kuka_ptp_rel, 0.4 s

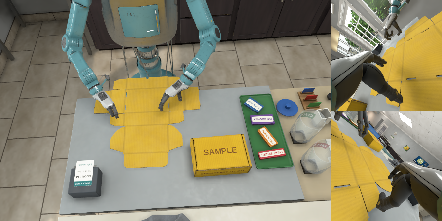R joints 29 29 -30 93 41 -40 -9, 577 -155 834, 32 16 -93, 76 54 36, 32, tips 16 15 109, 15 80 110, 6 44 74. L joints 32 25 -25 94 58 -60 -38, 539 127 850, 20 -17 -97, -51 83 -24, 96, tips 15 12 123, 21 -106 124, 4 -106 125. Torso joints 306. Base. Camera 1277 122 1950, -54 -2 -84, 5 100 -5

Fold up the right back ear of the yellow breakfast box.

R: PTP_REL {A1 9.51, A2 2.93, A3 -7.36, A4 -10.35, A5 23.52, A6 -3.92, A7 -22.45}
R: GRIP(24.2)
R: SET_thumb({thumb_x 0.1, thumb_y 7.6, thumb_z -2.0})
R: SET_index({index_x 1.2, index_y -5.8, index_z -0.5})
R: SET_middle({middle_x 0.4, middle_y 0.5, middle_z -2.1})
L: PTP_REL {A1 14.17, A2 -9.37, A3 -13.99, A4 -16.41, A5 4.37, A6 -14.77, A7 -15.13}
